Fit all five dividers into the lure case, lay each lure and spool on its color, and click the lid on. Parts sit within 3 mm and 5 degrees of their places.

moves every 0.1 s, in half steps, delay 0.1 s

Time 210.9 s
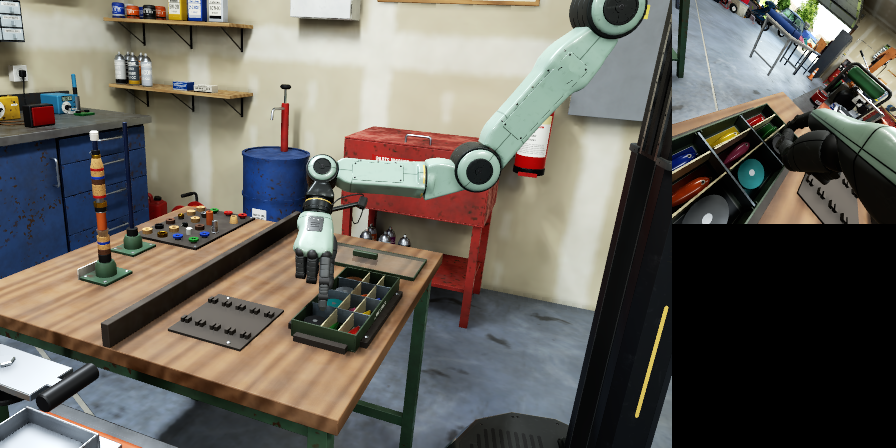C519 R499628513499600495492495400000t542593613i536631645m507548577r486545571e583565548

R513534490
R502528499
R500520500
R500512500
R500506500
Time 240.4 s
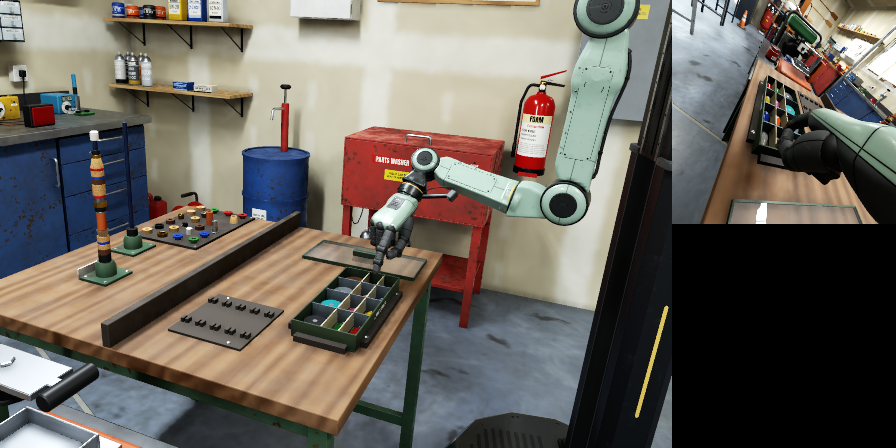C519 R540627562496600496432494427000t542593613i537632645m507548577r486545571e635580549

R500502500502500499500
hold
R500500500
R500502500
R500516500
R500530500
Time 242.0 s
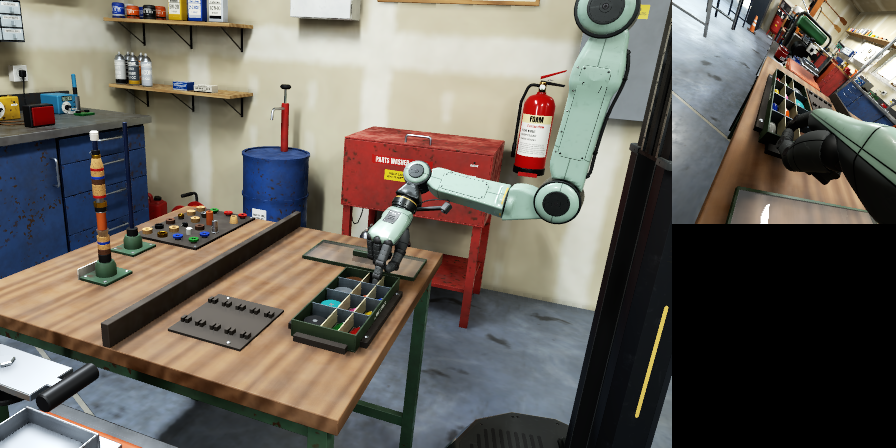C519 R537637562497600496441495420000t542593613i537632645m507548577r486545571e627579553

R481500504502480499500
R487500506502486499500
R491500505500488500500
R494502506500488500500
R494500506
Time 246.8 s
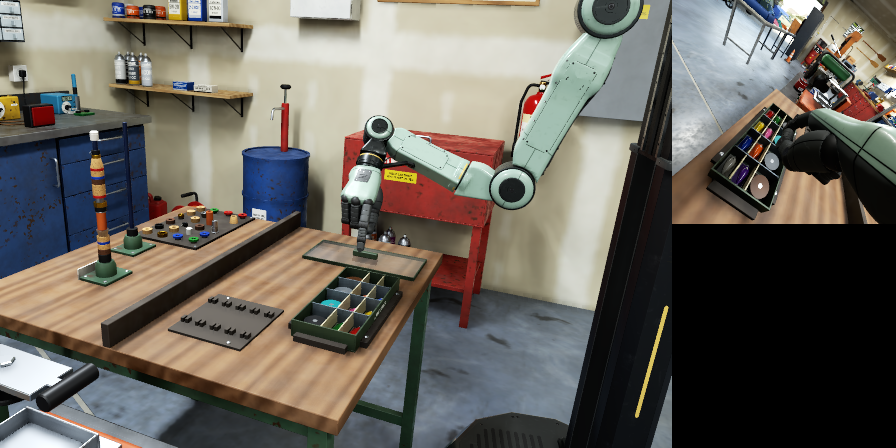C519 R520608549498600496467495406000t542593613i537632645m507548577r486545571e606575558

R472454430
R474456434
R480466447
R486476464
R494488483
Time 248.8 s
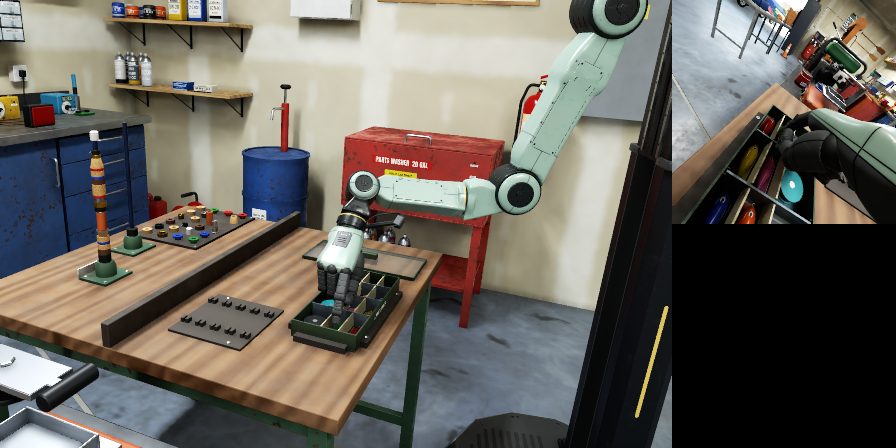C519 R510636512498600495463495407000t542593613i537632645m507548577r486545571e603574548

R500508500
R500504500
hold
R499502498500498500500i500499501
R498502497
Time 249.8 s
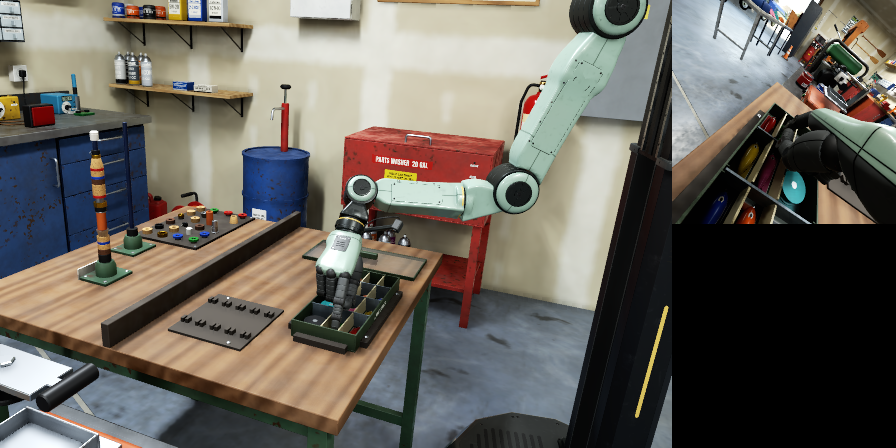C519 R510637511498600495464494407000t542593613i537632645m507548577r486545571e602574547

R502478499
R500462500i500499500
R500444500i499500499
R500430500
R498426501
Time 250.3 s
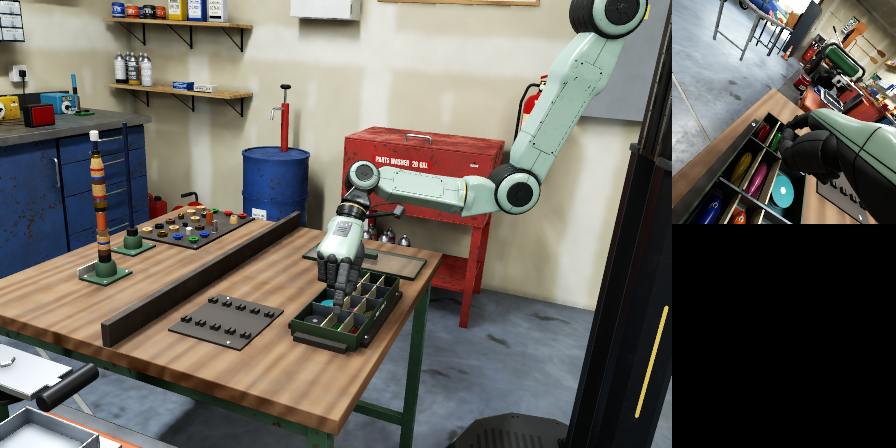C519 R510627511498600495464495407000t542593613i537631645m507548577r486545571e603574547

R498428501
R500444500
R500462500
R500482500
hold
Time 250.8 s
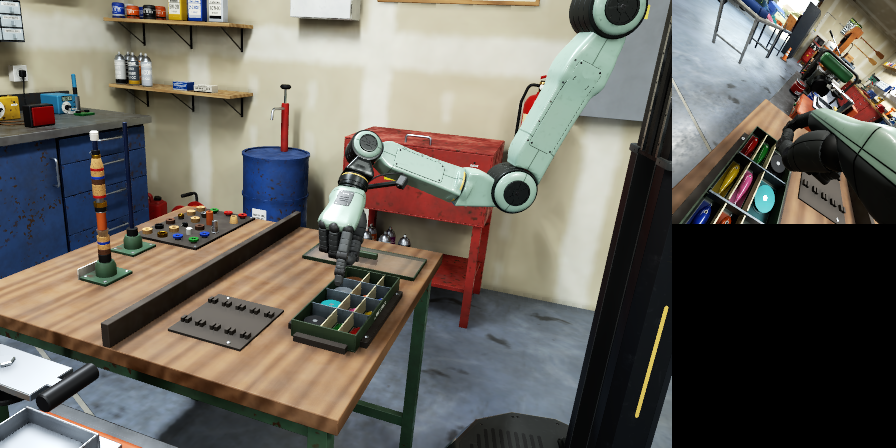C519 R510611511498600495464495407000t542593613i537631645m507548577r486545571e601574547

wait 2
Rt499493510i499499501m500499505
Rt496468527i497497502m500499525r500500502
Rt488425537i495493504m500531561r500501505
Rt484414525i495492504m501569564r500502507
Rt484433508i497496502m501567541r500503507
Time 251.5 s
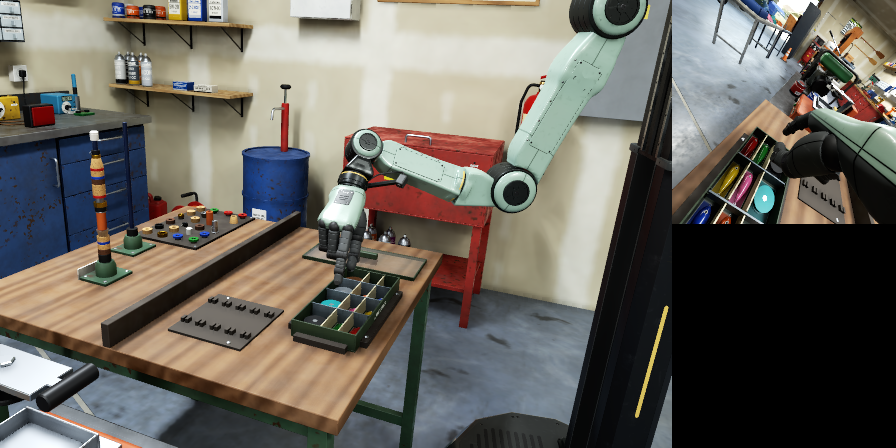C519 R510611511498600495464495407009t538560642i534629647m507549609r487545573e601574547

Rt488462496i499500500m501543510
Rt493482496m501521500
Ri500501500
Rm500507500
hold
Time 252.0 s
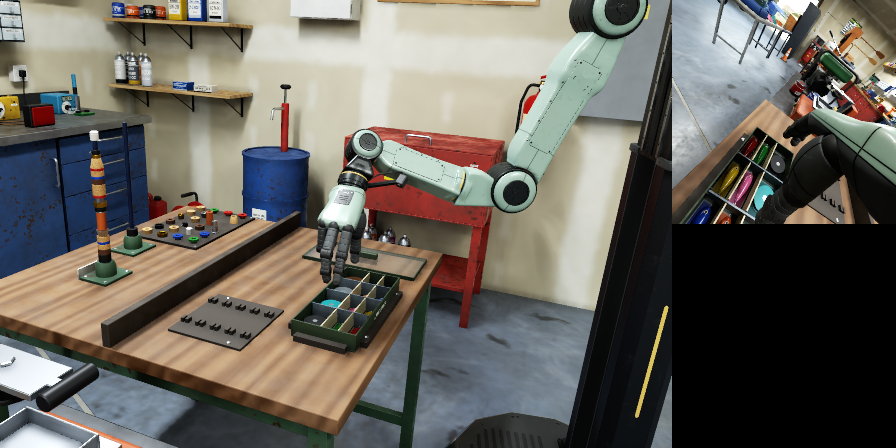C519 R510611511498600495464495407115t520488648i531626649m508624650r486548580e601574547

R500500504t500501500i500496501m500498500
R504504526t500501500i500499500m500499500
R509508550t500507502i500496501m500494500r500500498
R514512578502500499500t500505501i500498500m500498500r501500500
R518516596t500507500i500494500m500496500r500500501
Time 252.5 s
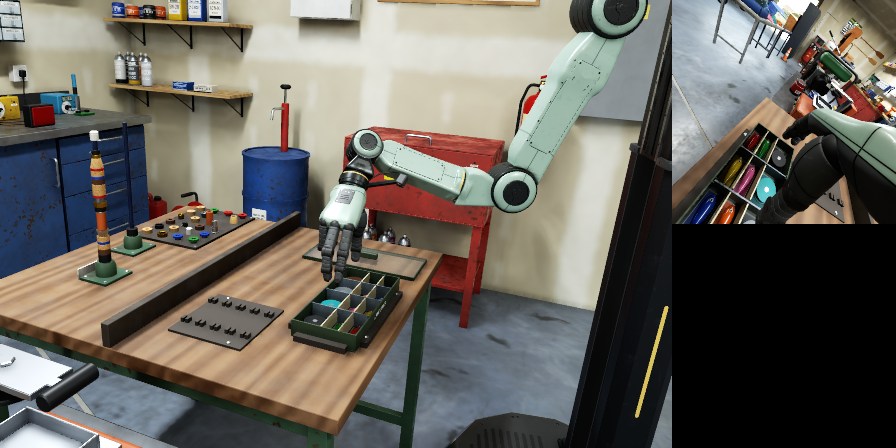C519 R511612517498600495464495407115t519490648i531623650m508623650r486548579e602574549

R520518611502500499500t500508500i500493500m500495500r500500501
R522518618t500509500i500491500m500491500
R521520620503502498500t500510500i500490500m500490500
R522520622t500511500i500490500m500489500
R521520620503500498500t500511500i500490500m500489500
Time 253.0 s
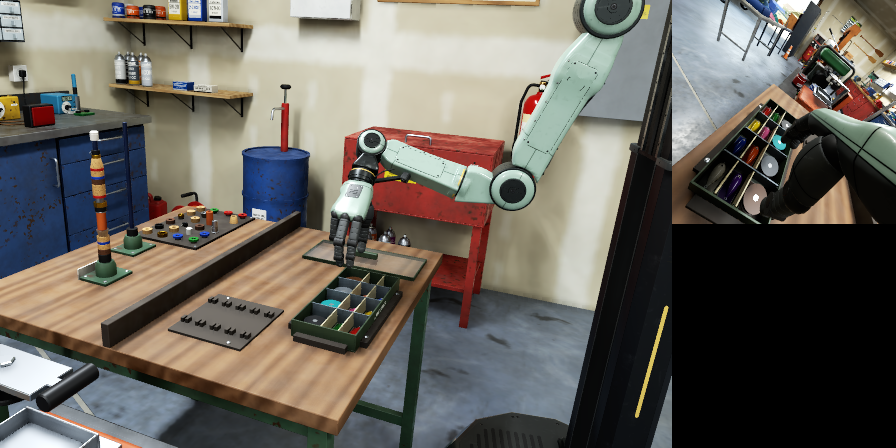C519 R516617547498600496464496407089t520503649i531610650m508613650r487548580e605575557

R521520620506500499500t500511500i500489500m500489500
R521520620t500510500i500489500m500489500
R523518619503500498500t500509500i500489500m500489500
R519516612503500498500t500508500i500489500m500489500
R518518599t500509500i500489500m500489500
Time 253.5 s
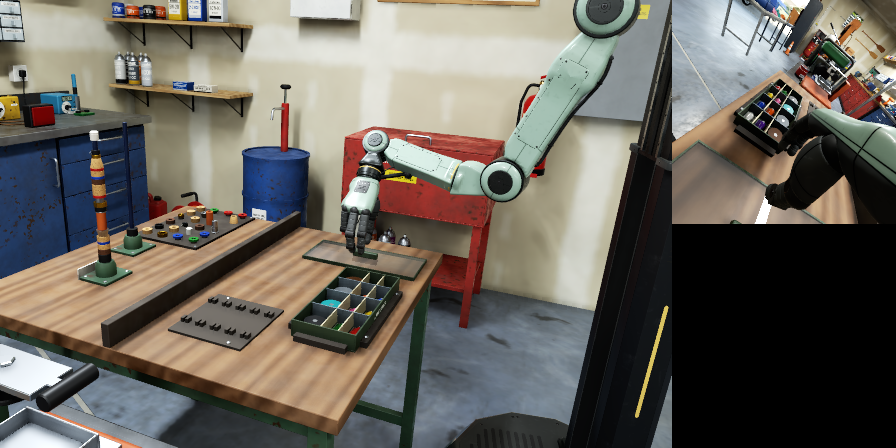C519 R523622580499600498463498407056t520519649i531593650m508595650r487548580e604573568

R512522570t500509500i500489500m500489500
R507526538503500498500t500510500i500495500m500495500
R502518515t500504500i500496500m500495500
Rt500504500i500498500m500496500
Rt500503499i500496499m500497499r500500499
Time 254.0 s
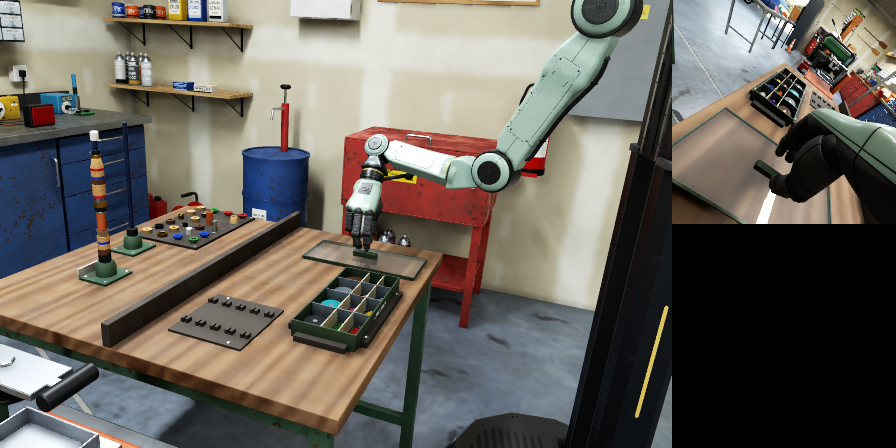C519 R526628596500600499463499407030t520532649i531580650m508582650r487548580e601570575

Rt500501500i500499500m500499500r500500499
R500502500t500501500r499500500
R500516500r500500501
R500530500501500502500m500499500
R500534500
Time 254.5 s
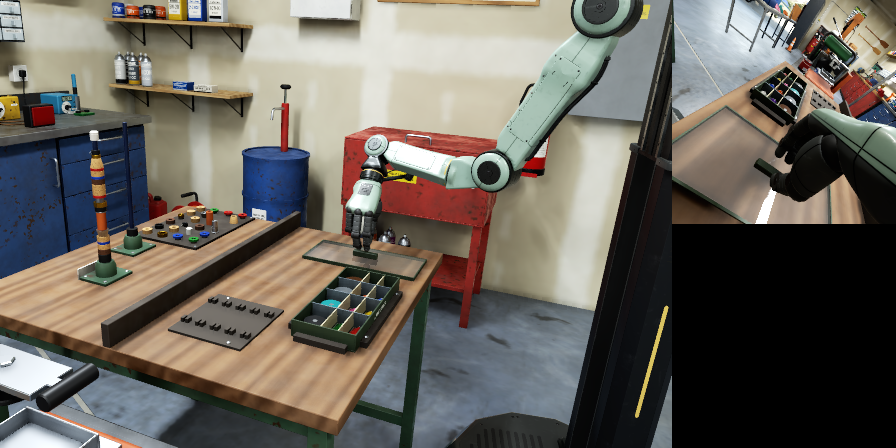C519 R526630596500600500464500407025t520534649i531578650m508579650r486548580e601570575

R501530502
R500516500
hold
hold
R500502500t500502500i500498500m500499500
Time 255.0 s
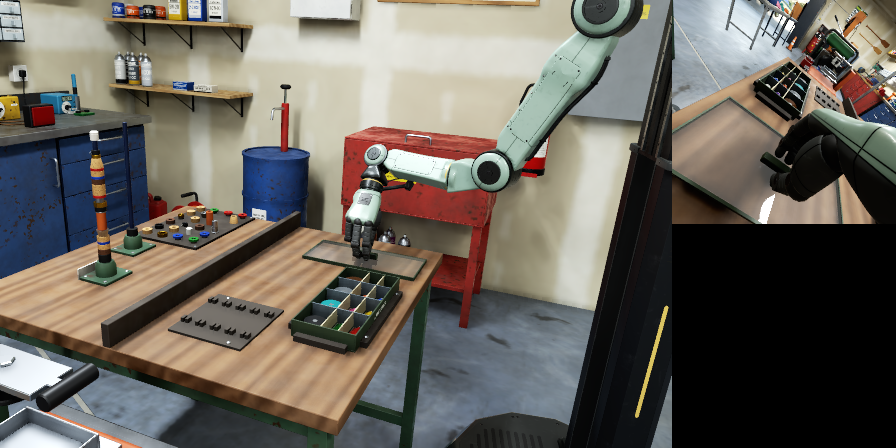C519 R526635596500600500463500407025t520534649i531578650m508578650r487548580e601570575

Rt500505500i500494500m500495500
Rt500505500
Rt500506500i500494500m500495500
Rt500506500i500499500m500495500
Rt500507500m501500500
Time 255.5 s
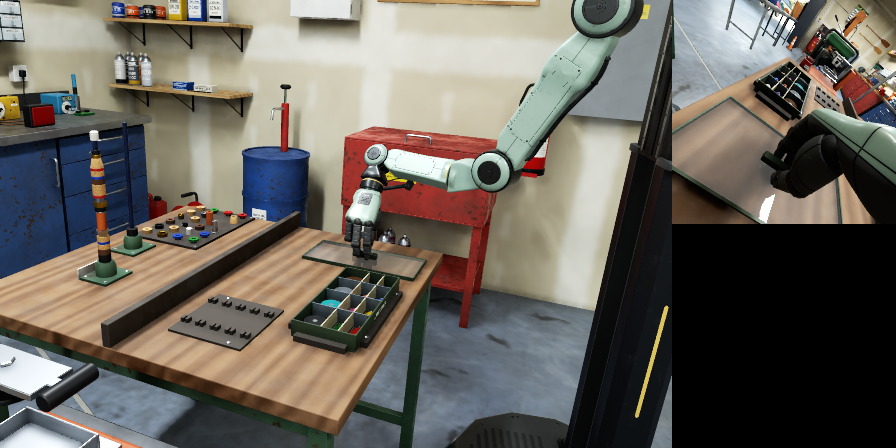C519 R526635596500600500463500407016t520538649i531573651m508573650r487548580e601570575

Rt500507499m500501499
Rt500508499
Rt500508499
hold
Rt500504499i499496499
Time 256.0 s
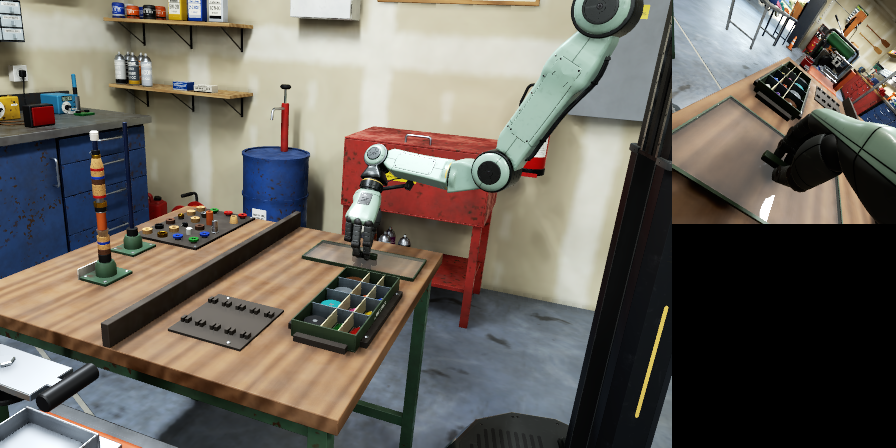C519 R526635596500600500463500407012t520544650i531575651m508575650r487548580e601570575

Rt501509497i499492498m500495499r500500497
Rt501515494i498490497m500492497r500500496
Rt501516494i498490497
Rr500500496
hold
Rr500500497
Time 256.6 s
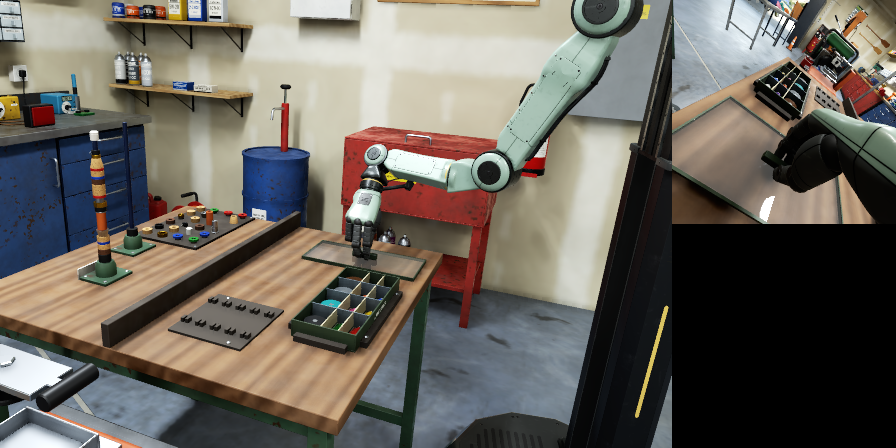C519 R526635596500600500463500407009t519545649i530573650m508574650r487549576e601570575

Ri499491497r500501497
hold
R500498500r500501497
R501478497
R499454494500504500500r500501497
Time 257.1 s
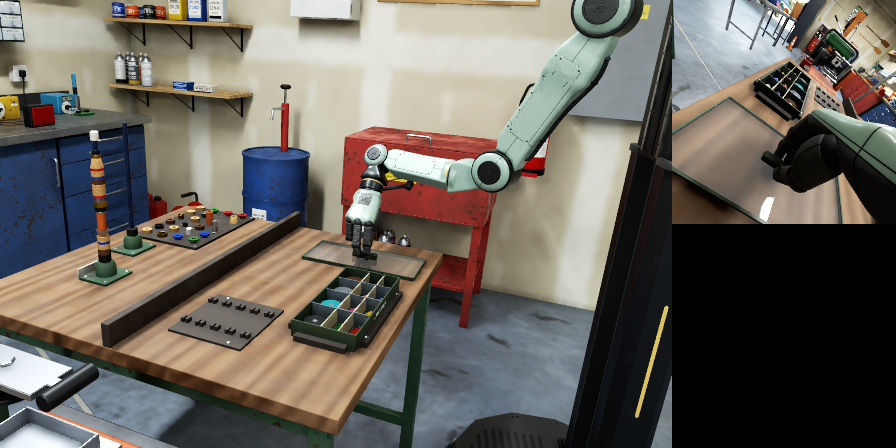C519 R526635596500600500463500407009t519545649i531573650m509574650r487550570e601570575

R496440470500518500500
R494440443500534500500
R490458417500546500500t502516494m499493497r500501499
R486480403500556500500
R486492399498558501500
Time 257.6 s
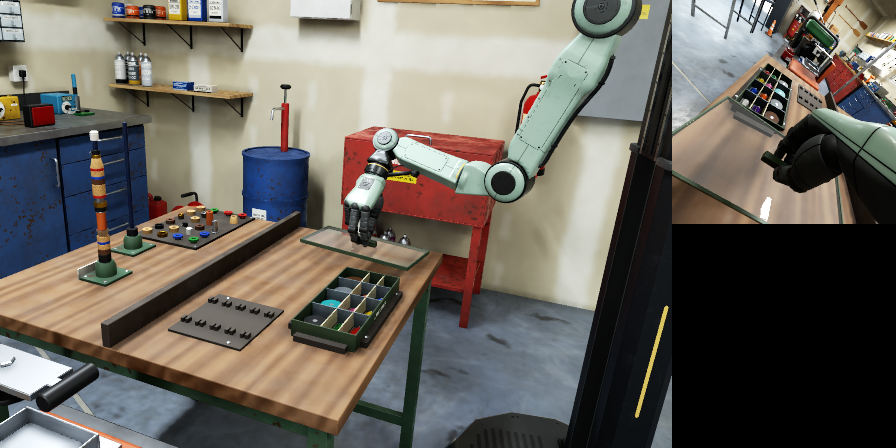C519 R524622585500600501443501418009t519545649i531573650m508574650r487551568e609575566

R488492402499558503500
R487492409499554503500
R489494416499550503500
R488494418498548501500
R489496423498544501500
